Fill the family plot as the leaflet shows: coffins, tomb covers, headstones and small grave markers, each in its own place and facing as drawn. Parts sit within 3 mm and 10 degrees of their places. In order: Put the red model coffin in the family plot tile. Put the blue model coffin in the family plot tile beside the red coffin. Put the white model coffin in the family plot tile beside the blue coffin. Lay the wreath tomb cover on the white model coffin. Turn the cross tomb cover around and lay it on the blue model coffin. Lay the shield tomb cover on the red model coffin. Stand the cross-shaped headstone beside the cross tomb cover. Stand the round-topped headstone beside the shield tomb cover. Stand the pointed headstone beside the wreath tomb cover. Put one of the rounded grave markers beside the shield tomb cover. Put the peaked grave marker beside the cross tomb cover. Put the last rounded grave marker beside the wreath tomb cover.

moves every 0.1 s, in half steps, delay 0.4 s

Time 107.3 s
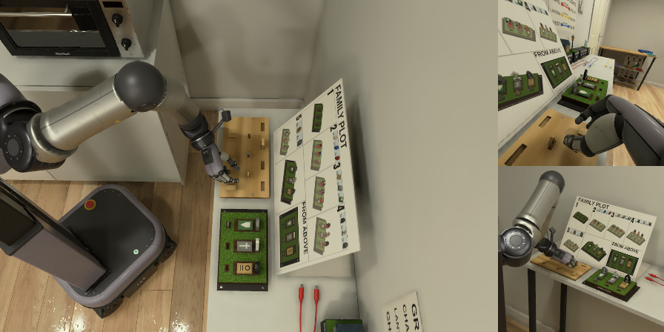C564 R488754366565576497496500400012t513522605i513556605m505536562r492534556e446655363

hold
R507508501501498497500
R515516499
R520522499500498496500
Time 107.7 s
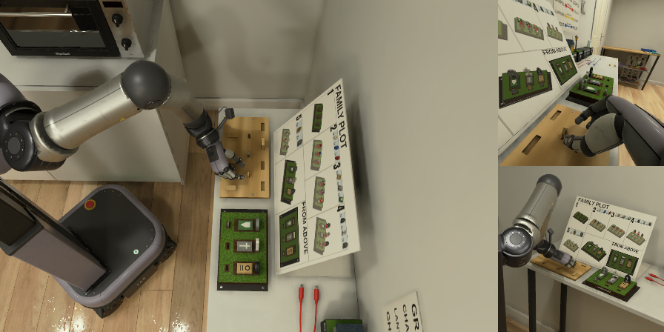C564 R491756369567574498497500400012t513522605i513556605m505536563r492534556e447659367

R520522499501498497500
R513516500
R509510500t500505500i500496500
R504504500501500502500t500506500i500495500
R502502499500500504500t500506500i500495500
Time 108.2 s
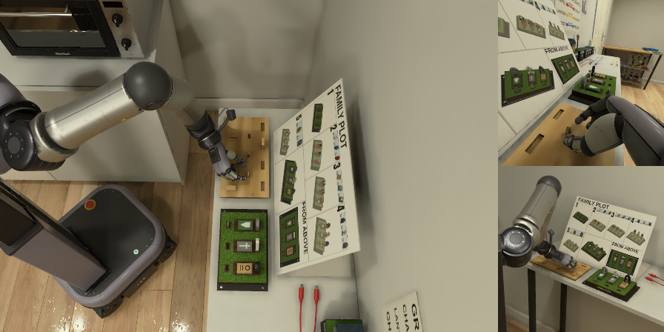C564 R493758369568573498498500400012t513522605i513556605m505536563r492534556e448661368

R500500500t499505500i500494500
Rt500505500i501494500
Rt500502499i500498499
Rt501507497i501494497m500500499r500500499
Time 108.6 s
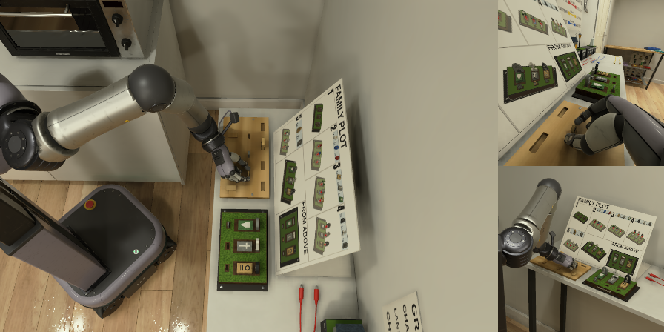C564 R495761369568573499498500400007t513525605i513554606m505536563r492534556e449663368

Rt501511496i502490496m501500497r500500497
Rt501512496i502489496
R498494501m500500497r500500498
R497482499m500500497r500500498
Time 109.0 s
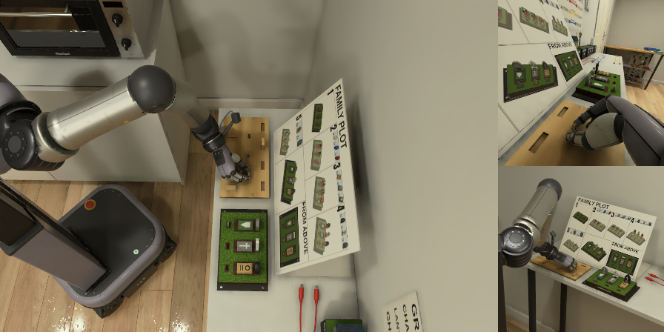C564 R495761369567574499498500400003t513528605i513550606m505536563r492534556e449663368

R495466491501500502500r500500498
R492454466504502507500
R484452434507504514500m500500497r500500498
R479460401510506520500
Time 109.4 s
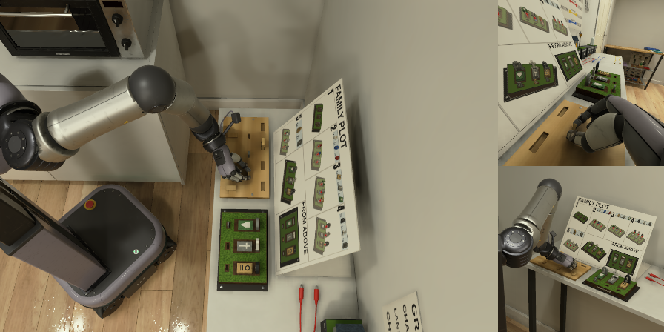C564 R495761369567574499498500400001t513529604i514550605m506536560r492534553e449663368

R472472378512508523500
R468484366514508527500m500500498r500501498
R465492361515508526500
R463496360516508528500e460460413
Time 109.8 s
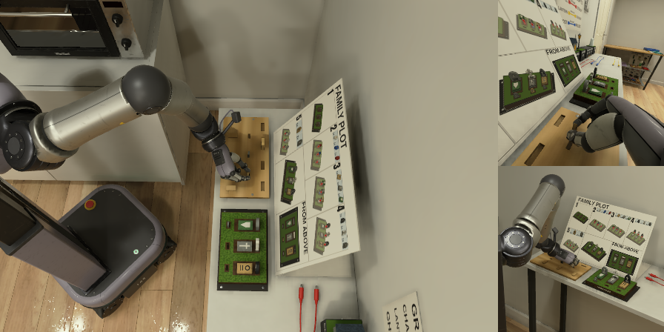C564 R495755365565576500498502400001t513529604i514550605m506536557r492534551e448657362

R463500362515508526500m500501499r500501499e461458455
R465502370514508524500e470462493
R473502384513506521500e480474514
R479508410511506517500e495490525
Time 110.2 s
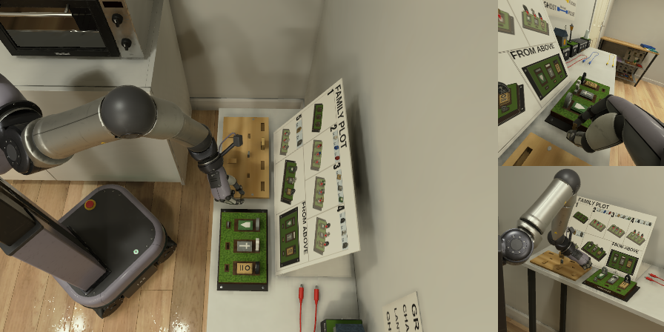C564 R491752345554584503493508401001t513529604i514550605m506537554r492535548e444649344

R486514437506504512500e507504528
R493512463504502507500e511508521
Re509506513
hold
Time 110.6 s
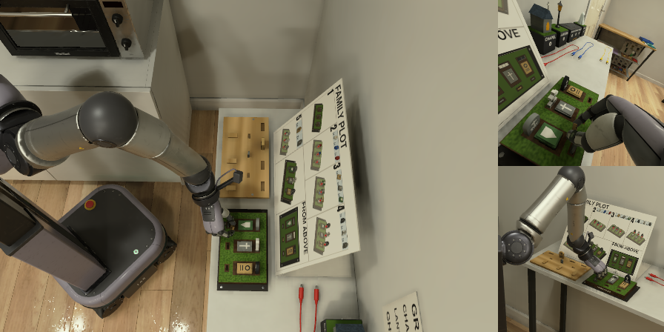C564 R485753325543590509488515402002t513529604i514550605m506537553r492536547e438643339

hold
hold
hold
hold
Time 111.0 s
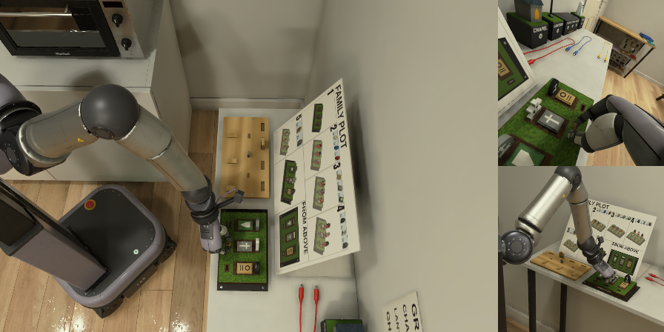C564 R483755317538592511486518403002t513529604i514550605m506537553r492536547e439643342

hold
R499506503498504501500
R499512503498508501500t502511496
R503512501498508501500
R504508498497506499500
R502504499494502492500
R497502499490498485500
